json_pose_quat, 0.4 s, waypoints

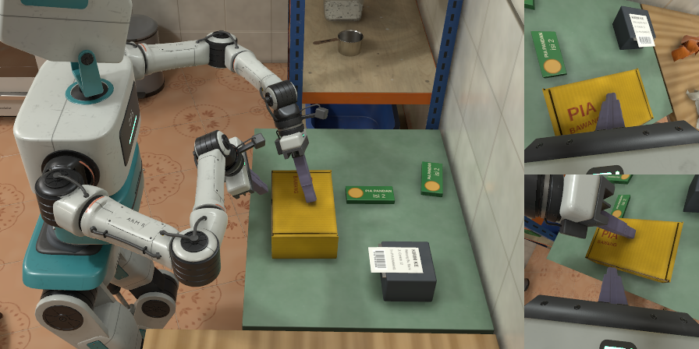R 432 19 959, 39 41 -83, 19 -91 -36, 0. L 551 16 935, 28 -46 -85, -15 -89 43, 0. Base. Camera 466 -1223 2083, -2 76 -66, 100 1 -1
{"right": {"position": [0.432, 0.019, 0.959], "rotation": [0.203, -0.954, -0.055, -0.214], "gripper": 0.000}, "left": {"position": [0.551, 0.016, 0.935], "rotation": [0.232, 0.960, -0.039, 0.153], "gripper": 0.000}, "base": [0.000, 0.000, 0.000]}

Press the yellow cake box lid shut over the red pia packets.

{"right": {"position": [0.462, -0.009, 0.977], "rotation": [0.132, -0.950, -0.153, -0.238], "gripper": 0.040}, "left": {"position": [0.554, 0.018, 0.935], "rotation": [0.231, 0.960, -0.039, 0.153]}}
